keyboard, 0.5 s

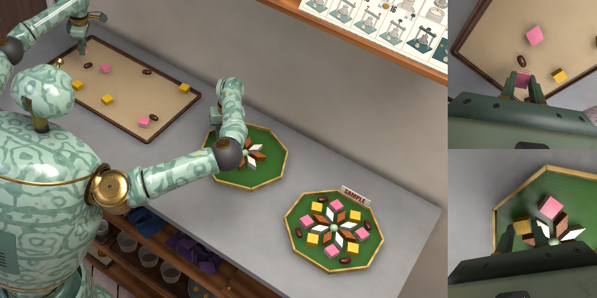R 107 1337 1259, 0 100 -1, 99 0 13, 35. L -422 1283 1611, -2 100 0, -1 0 -100, 25. Base. Camera 1377, 6 74 67, 100 -8 0

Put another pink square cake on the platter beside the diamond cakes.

R> a56 r49 w17 e2 z5 L> x2
